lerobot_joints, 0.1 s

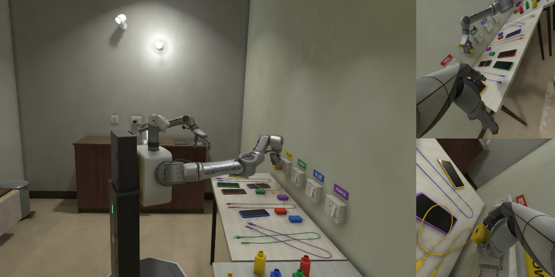R joints 88 34 -56 56 85 -63 -33, 873 -107 157, 32 -13 -94, 42 91 2, 37, tips 14 21 134, 27 75 135, 8 75 135, -11 46 60. L joints 54 95 -28 112 125 -69 -24, 540 371 203, 5 -7 -100, -49 87 -9, 104, tips 9 10 133, 25 -112 135, 6 -113 135, -11 -113 131. Torso joints 512. Base. Camera -423 -1481 690, 47 86 -19, 88 -48 4
{"right_j1.pos": 87.9, "right_j2.pos": 34.1, "right_j3.pos": -56.5, "right_j4.pos": 56.2, "right_j5.pos": 84.9, "right_j6.pos": -62.8, "right_j7.pos": -33.1, "right_grip.pos": 36, "right_thumb_x.pos": 13.8, "right_thumb_y.pos": 21.4, "right_thumb_z.pos": 133.7, "right_index_x.pos": 26.7, "right_index_y.pos": 74.7, "right_index_z.pos": 135.4, "right_middle_x.pos": 8.3, "right_middle_y.pos": 75.2, "right_middle_z.pos": 134.6, "right_ring_x.pos": -10.9, "right_ring_y.pos": 46.4, "right_ring_z.pos": 60.1, "left_j1.pos": 53.7, "left_j2.pos": 94.9, "left_j3.pos": -27.9, "left_j4.pos": 111.8, "left_j5.pos": 124.9, "left_j6.pos": -68.9, "left_j7.pos": -24.2, "left_grip.pos": 100, "left_thumb_x.pos": 8.8, "left_thumb_y.pos": 9.9, "left_thumb_z.pos": 133.1, "left_index_x.pos": 24.9, "left_index_y.pos": -112.4, "left_index_z.pos": 134.9, "left_middle_x.pos": 6.5, "left_middle_y.pos": -112.6, "left_middle_z.pos": 135.3, "left_ring_x.pos": -11.3, "left_ring_y.pos": -113.2, "left_ring_z.pos": 131.3, "t1.pos": 512.5, "forward.pos": 0.0, "left.pos": 0.0, "turn_left.pos": 0.0}

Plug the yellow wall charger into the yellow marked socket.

{"right_j1.pos": 88.1, "right_j2.pos": 33.3, "right_j3.pos": -56.3, "right_j4.pos": 53.7, "right_j5.pos": 85.2, "right_j6.pos": -62.4, "right_j7.pos": -35.3, "right_grip.pos": 22, "right_thumb_x.pos": 17.3, "right_thumb_y.pos": 55.4, "right_thumb_z.pos": 122.7, "right_index_x.pos": 23.8, "right_index_y.pos": 57.1, "right_index_z.pos": 130.0, "right_middle_x.pos": 6.8, "right_middle_y.pos": 60.3, "right_middle_z.pos": 129.2, "right_ring_x.pos": -10.9, "right_ring_y.pos": 45.9, "right_ring_z.pos": 60.3, "left_j1.pos": 53.9, "left_j2.pos": 94.5, "left_j3.pos": -28.0, "left_j4.pos": 111.6, "left_j5.pos": 124.6, "left_j6.pos": -69.1, "left_j7.pos": -24.0, "left_grip.pos": 100, "left_thumb_x.pos": 8.8, "left_thumb_y.pos": 9.9, "left_thumb_z.pos": 133.1, "left_index_x.pos": 24.9, "left_index_y.pos": -112.4, "left_index_z.pos": 134.9, "left_middle_x.pos": 6.5, "left_middle_y.pos": -112.6, "left_middle_z.pos": 135.3, "left_ring_x.pos": -11.3, "left_ring_y.pos": -113.2, "left_ring_z.pos": 131.3, "t1.pos": 512.5, "forward.pos": -0.2, "left.pos": 0.0, "turn_left.pos": 0.0}
